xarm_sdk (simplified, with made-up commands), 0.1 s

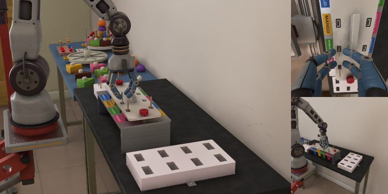R 594 -71 163, 2 -2 -100, 100 0 2, 16, tips 18 -16 147, 18 16 147, -18 15 146, -18 -15 146. Camera 223 -1509 698, 28 89 -35, 95 -31 -1
arm.set_servo_cartesian([593.7, -70.6, 162.5, 179.1, 1.2, 89.8])
arm.set_gripper_position(105)
arm.move_thumb(18.4, -15.6, 146.8)
arm.move_index(18.4, 15.9, 146.9)
arm.move_middle(-18.4, 15.2, 146.5)
arm.move_ring(-18.4, -15.1, 146.2)

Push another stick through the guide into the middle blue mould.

arm.set_servo_cartesian([600.3, -39.8, 174.3, 179.1, 1.2, 89.8])
arm.move_index(18.4, 15.7, 147.0)
arm.move_middle(-18.4, 15.1, 146.5)
arm.move_ring(-18.4, -15.0, 146.3)
